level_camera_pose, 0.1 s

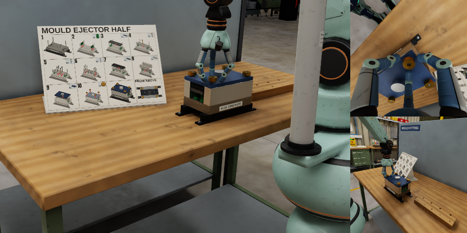R 133 330 1254, 1 100 -1, -88 1 48, 42, tips 0 -29 146, 25 14 147, -25 15 147. Base. Camera 1380, 1 35 94, 100 -4 0
R533582563501600499412501548042t500500500i500500500m500500500 B500500500

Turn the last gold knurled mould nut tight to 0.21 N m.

R533582564501600499400501498042i500500499m500500499
